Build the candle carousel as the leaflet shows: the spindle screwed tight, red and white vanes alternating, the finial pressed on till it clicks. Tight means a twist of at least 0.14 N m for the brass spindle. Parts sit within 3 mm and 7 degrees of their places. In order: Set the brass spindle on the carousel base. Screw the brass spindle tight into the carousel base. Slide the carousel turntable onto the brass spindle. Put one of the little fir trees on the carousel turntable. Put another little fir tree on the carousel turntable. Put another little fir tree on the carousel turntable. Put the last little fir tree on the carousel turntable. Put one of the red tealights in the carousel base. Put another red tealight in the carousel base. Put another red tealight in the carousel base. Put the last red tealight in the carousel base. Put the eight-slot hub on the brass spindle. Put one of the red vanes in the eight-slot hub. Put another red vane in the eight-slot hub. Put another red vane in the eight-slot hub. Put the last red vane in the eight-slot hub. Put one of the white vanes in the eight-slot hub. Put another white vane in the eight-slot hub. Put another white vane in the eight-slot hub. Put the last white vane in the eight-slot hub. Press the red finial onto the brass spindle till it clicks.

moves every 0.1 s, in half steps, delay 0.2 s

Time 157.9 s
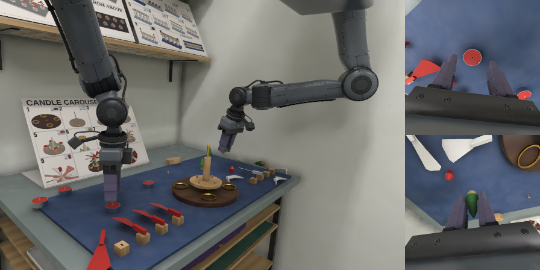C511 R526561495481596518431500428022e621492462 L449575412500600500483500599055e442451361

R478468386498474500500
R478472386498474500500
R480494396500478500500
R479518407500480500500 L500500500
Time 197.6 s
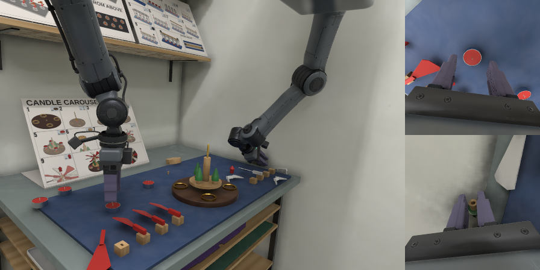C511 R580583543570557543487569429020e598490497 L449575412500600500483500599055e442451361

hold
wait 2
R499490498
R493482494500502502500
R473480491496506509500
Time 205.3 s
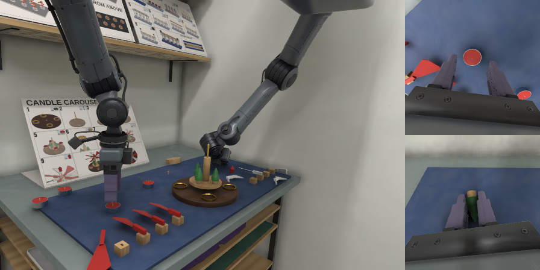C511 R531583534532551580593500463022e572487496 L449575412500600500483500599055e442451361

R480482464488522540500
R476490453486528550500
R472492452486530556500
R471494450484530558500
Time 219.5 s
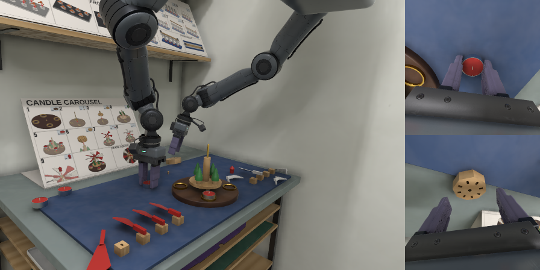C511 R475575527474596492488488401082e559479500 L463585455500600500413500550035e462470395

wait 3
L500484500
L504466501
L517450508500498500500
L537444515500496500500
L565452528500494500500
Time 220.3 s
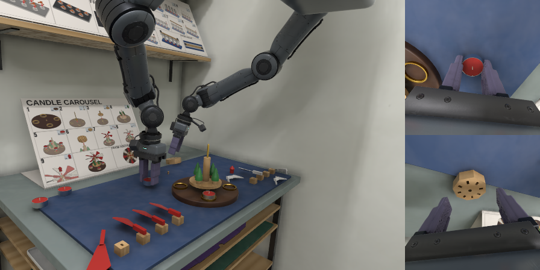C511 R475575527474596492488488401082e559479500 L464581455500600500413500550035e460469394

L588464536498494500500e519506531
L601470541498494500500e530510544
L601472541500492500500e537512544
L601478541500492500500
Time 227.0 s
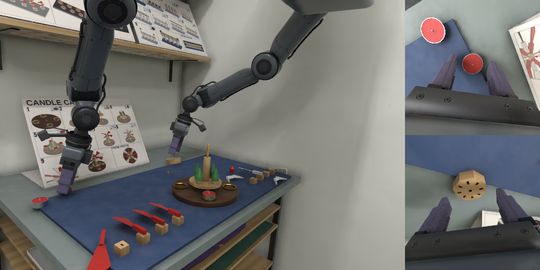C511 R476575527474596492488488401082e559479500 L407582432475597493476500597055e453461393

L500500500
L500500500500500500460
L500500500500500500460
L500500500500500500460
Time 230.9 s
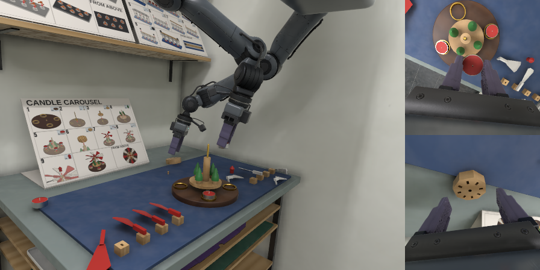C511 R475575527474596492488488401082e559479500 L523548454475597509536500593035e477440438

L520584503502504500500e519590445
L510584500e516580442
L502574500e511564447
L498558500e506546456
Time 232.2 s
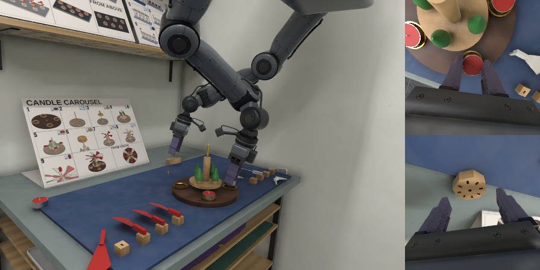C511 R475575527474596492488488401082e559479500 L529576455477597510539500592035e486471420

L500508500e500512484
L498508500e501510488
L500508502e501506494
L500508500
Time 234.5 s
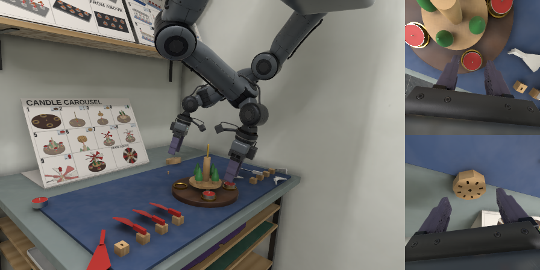C511 R475575527474596492488488401082e559479500 L529571455478597511539499592046e484472417

L453392489499494498509e441396558
L420420473499490498500e418396524
L396452463497486497500
L385480458495484495500
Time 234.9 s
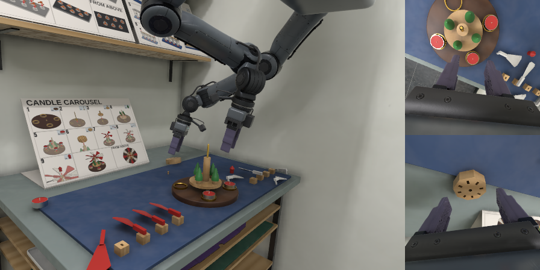C511 R475575527474596492488488401082e559480500 L522547453479597511537497593046e474459424

L382498459498484493500
L382510459499484494500
L382516459499484494500
L382520459499484494500
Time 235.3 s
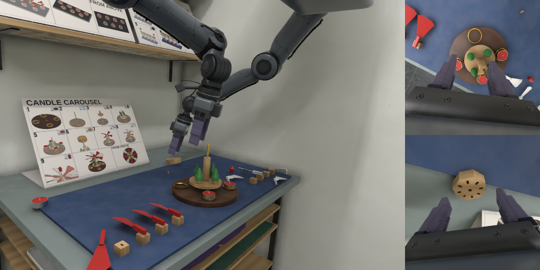C511 R475575527474596492488488401082e559480500 L497543444482598507525498597055e452447410

L384520462499484494500e458468401
L384522460500484492500e470470411
L384520460500486492500e478474419
L384520460499486494500
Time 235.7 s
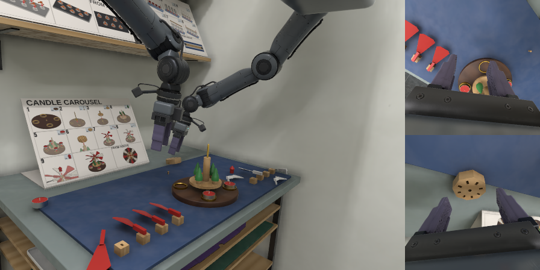C511 R475575527474596492488488401082e559479500 L471548436487599504512498599055e440441387

L384520462499484494500
L384520462499484494500
L384520462499484494500
L384520462499484494500
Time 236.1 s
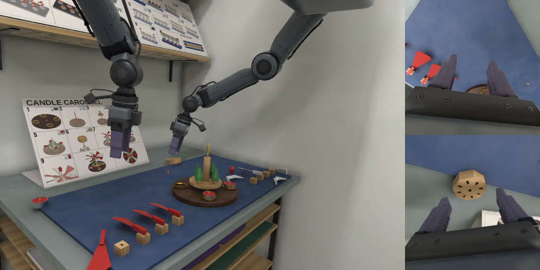C511 R475575527474596492488488401082e559479500 L445552427492600502500498600055e436436371

L384522460499484494500e501500496
L386526460499484494500e503508513
L392532464499486496500e506520528
L416550472499488496500
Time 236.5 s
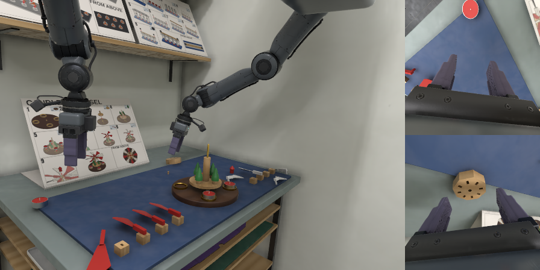C511 R475575527474596492488488401082e559479500 L418557418497600500488499599055e436436366

L443564482500492498500
L469566491500496500500
L489558495
L498534500
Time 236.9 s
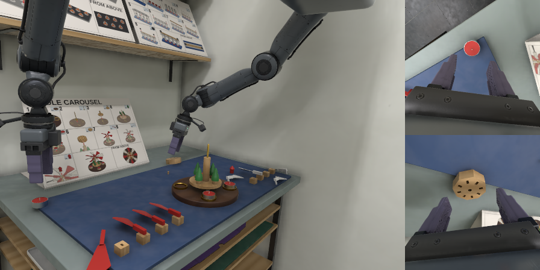C511 R475575527474596492488488401082e559480500 L402567414500600500481500598055e439444376

hold
hold
hold
L502524500
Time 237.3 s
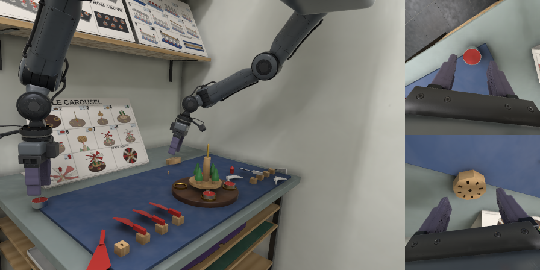C511 R475575527474596492488488401082e559480500 L401575413500600500480500598055e444451382

L500546498
L504546499
L502532500
L498516500
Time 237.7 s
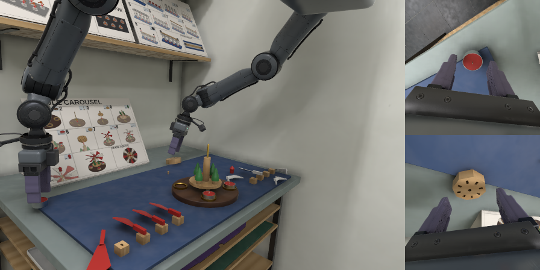C511 R475575527474596492488488401082e559480500 L401581413500600500480500598055e448457386

hold
L498502500
L500500500500500500460
L502500500500500500460
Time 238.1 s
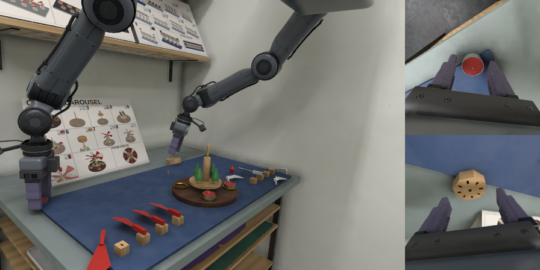C511 R475575527474596492488488401082e559480500 L401584413500600500480500598055e454463392

L498500500500500500460
hold
L501500502500500500460
L500500500500500502462
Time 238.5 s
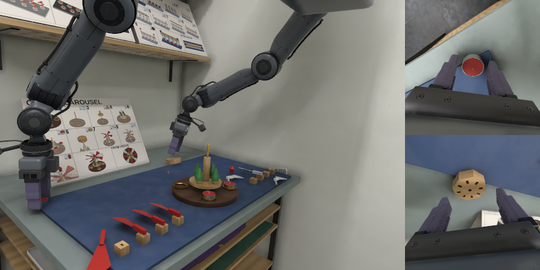C511 R475575527474596492488488401082e559480500 L401584413500600500480500598045e455464392

hold
hold
hold
L500484498
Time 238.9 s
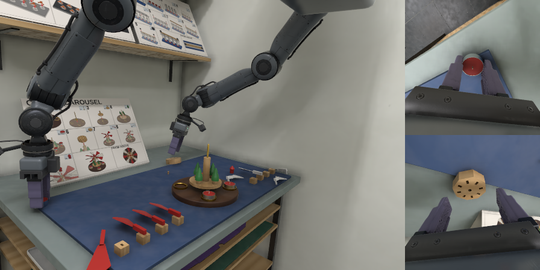C511 R475575527474596492488488401082e559480500 L401584413500600500480500598035e454463392

L508468502
L537466517
L576478535500502498500
L600488545500504498500
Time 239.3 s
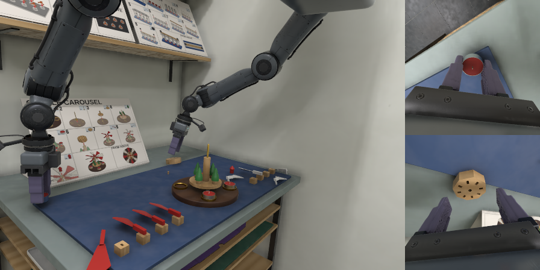C511 R475575527474596492488488401082e559480500 L402580413499600500480500598035e448458386

L610492549e497498470
L612492549500502498500e502506484
L612494548500504498500e504508499
L612494549e507510512
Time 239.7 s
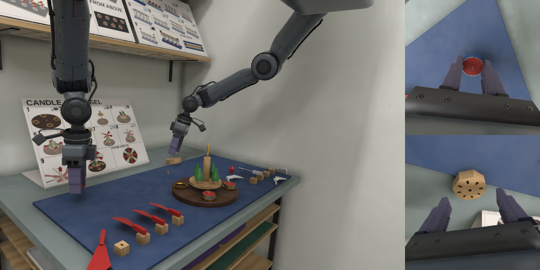C511 R475575527474596492488488401082e559479500 L425577423500600500482500598035e443453376

L612494549500502500500
L612494548500504500500
L612494548
L612494549500502498500
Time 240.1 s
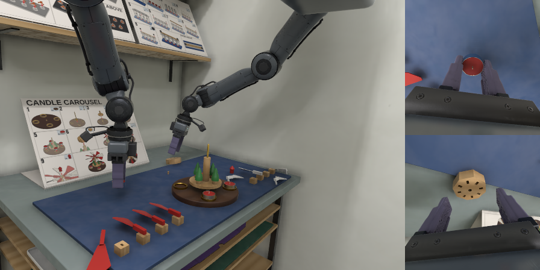C511 R475575527474596492488488401082e559479500 L450576433500600500484500599035e445455377

L612494549500504498500
L608496547
L603500543500502500500e536524556
L576510533500502500500
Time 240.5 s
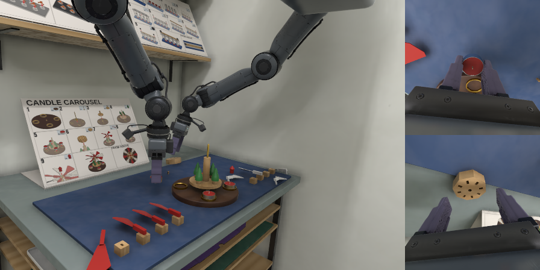C511 R475575527474596492488488401082e559479500 L475574444500600501487500599035e450461385

L546518521
L520514509
hold
hold
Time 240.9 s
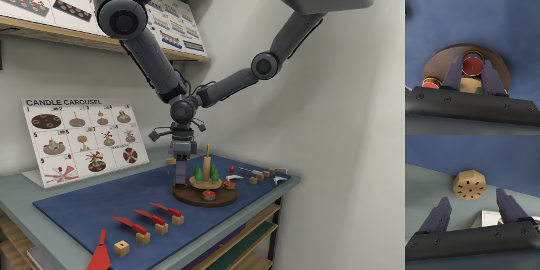C511 R475575527474596492488488401082e559479500 L490577450500600500488500599035e458466395

hold
hold
L502504500
L502508500
L502510500
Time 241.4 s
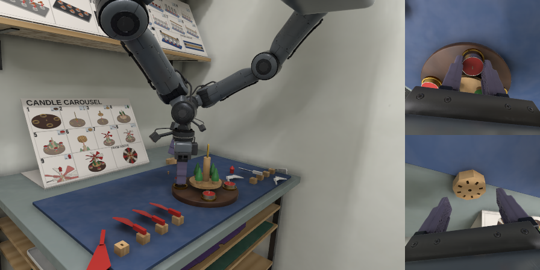C511 R475575527474596492488488401082e559479500 L490577450500600500488500599035e458466395

L500510500
L498508500
L500508498
L500510498
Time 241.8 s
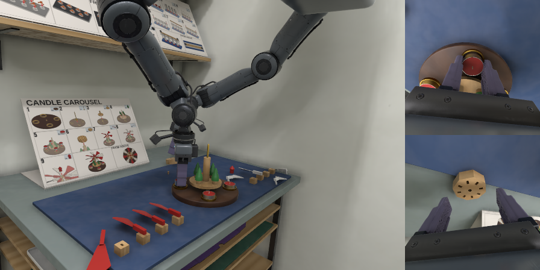C511 R475575527474596492488488401082e559479500 L490579450500600500488500599035e459467396

L500508500
L500504500
hold
hold
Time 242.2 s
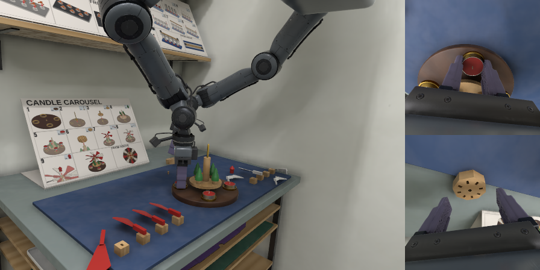C511 R475575527474596492488488401082e559479500 L490580450500600500488500599035e460468396

L500500500
hold
hold
hold
L500500500500500500511
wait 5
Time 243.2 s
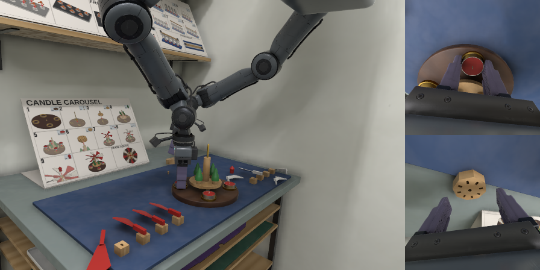C511 R475575527474596492488488401082e559479500 L490580450500600500488500599046e460468396

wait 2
R500490500502514499500 L500474500
R500484502505530495500 L500450492499504498476
R500492500508546494500 L495450452497526489500
R498504500510560492500 L493460410494548480500
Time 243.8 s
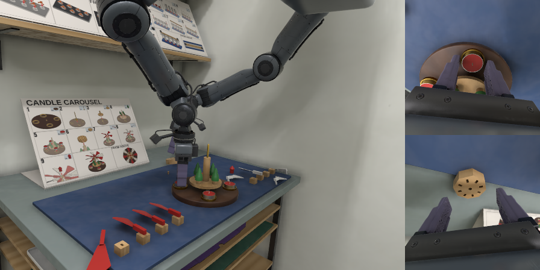C511 R476574527475597495481490402082e560480499 L490576450501600500488500599046e459467395

R499510496513566491500 L491476385492558475500
R500508498513564491500 L491488383492560473500
R502506500510552492500 L493492385492560471500
R501504502507536496500 L494496388492558473500
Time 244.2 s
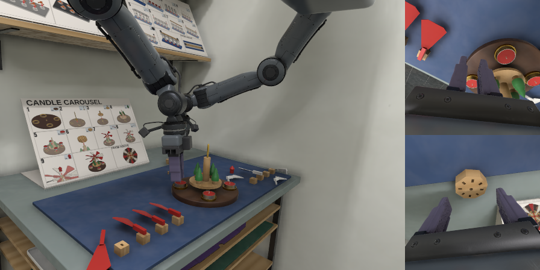C511 R475574527483598512439499421082e562484492 L488569430514599493524503597022e449459384

R500502502505520497500 L498506413494544480500
L503516443495526486500
L503514472498512493500
hold
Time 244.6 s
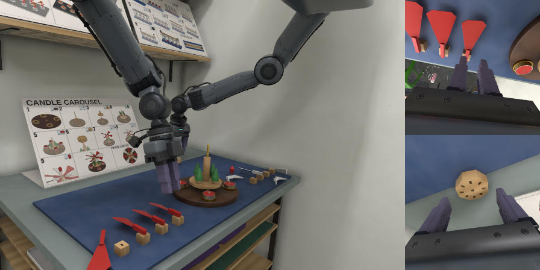C511 R475575527490598520422505437082e559484489 L487569409526595481559500581022e444454373

hold
L500500500
R500504500
R500524500
R500542500
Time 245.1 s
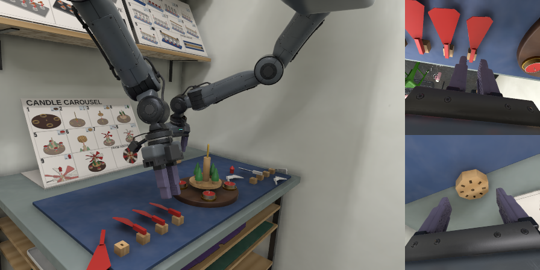C511 R476575527490598520422505437082e559484489 L487571406527594479561500579022e444455373

R500542498
R500532500
R500518500
hold
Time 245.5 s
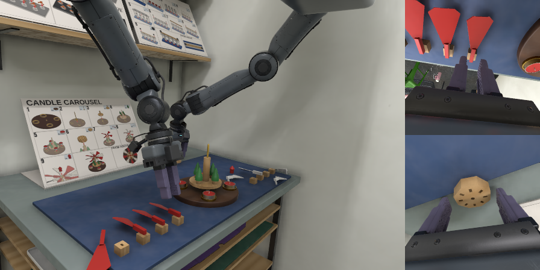C511 R476582527490598520422505437082e553480489 L487571406527594479561500579022e444455373

hold
R500500498500498500460
R500500500500498500460
R500500500500500500460
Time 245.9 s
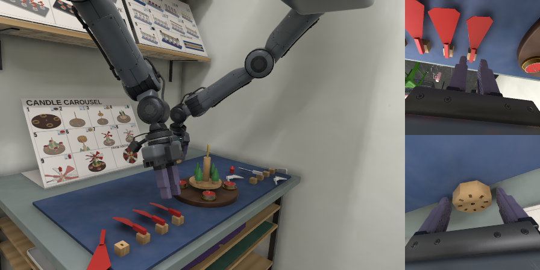C511 R476585527490598520422505437082e550479489 L487571406527594479561500579022e444455373

hold
hold
R500500500500500500460
R500500500500500500460
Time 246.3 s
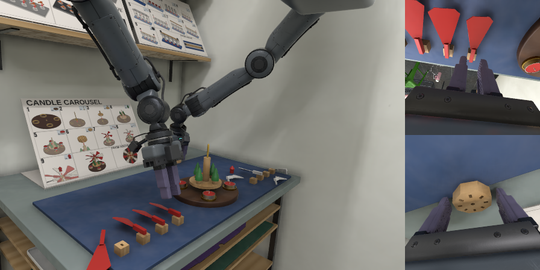C511 R476585527490597520423505437075e550479489 L487571406527594479561500579022e444455373

R500500500500500500490
R500500500500500500490
R500500500500500500490
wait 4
R500482500
R503464495
R514458475501498502500
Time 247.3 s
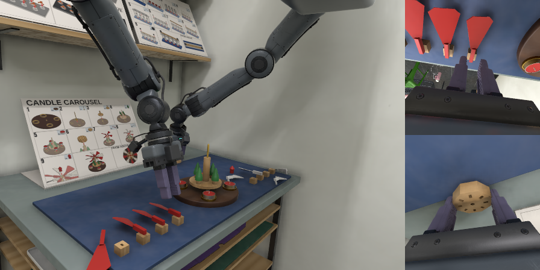C511 R476585527490597520423505437061e550479489 L487571406527594479561500579022e444455373

R524456450503496505500
R536452428503494505500
R541446413502492507500
R543442406504492507500
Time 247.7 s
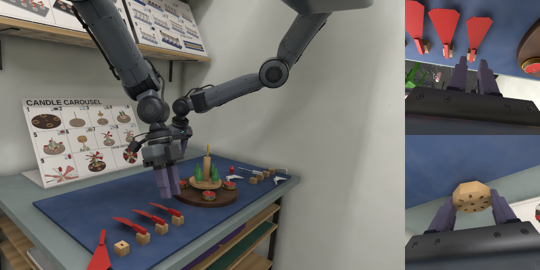C511 R478575522488597521424504435061e565487486 L487571407527594479561500579022e444455373

R546442402505492505500
R544442404505492505500
R544442404504492507500
R544442404502492507500
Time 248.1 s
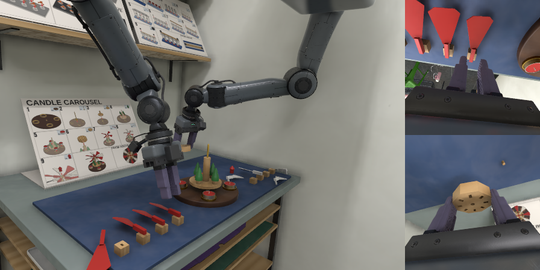C511 R487562501481596523428503431061e586494482 L487571406527594479561500579022e444455373

R544442404502492507500
R544442404504492507500
R546442404505492505500
R546448404503492505500
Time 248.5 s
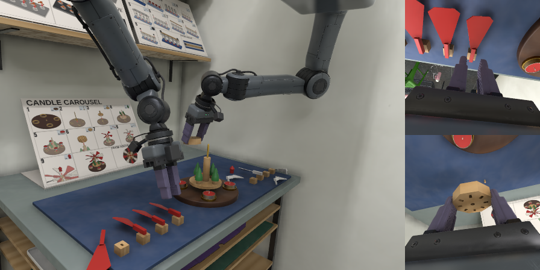C511 R497549480474593525432501427061e597492490 L488571406527594479561500579022e444455373

R543458406503492505500
R536488428503494505500
R520522462
R510530484500498500500
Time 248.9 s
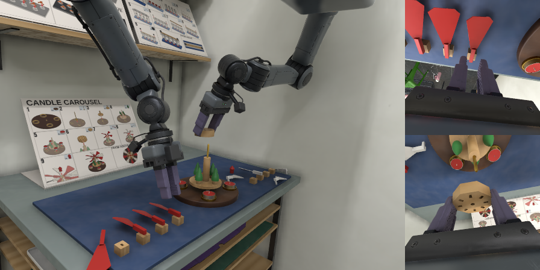C511 R506538458468591526437500422061e586483508 L488571406527594479561500579022e444455373

R504516493
hold
hold
hold
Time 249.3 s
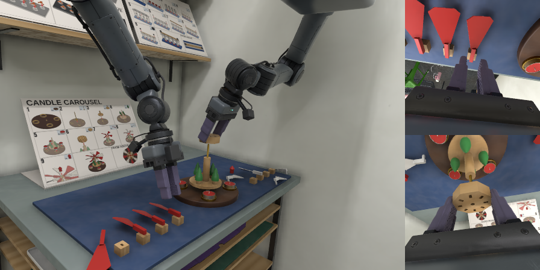C511 R509542453466591526438500421061e582482509 L488571406527594479561500579022e444455373

R500502500
R498506501500500498500
R498508500
R500508500
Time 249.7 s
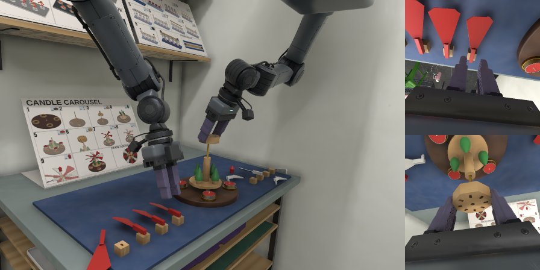C511 R509542453467591526438500421061e582482509 L487571406527594479561500579022e444455373

R500508502
R500510502
R500510498
R500510500
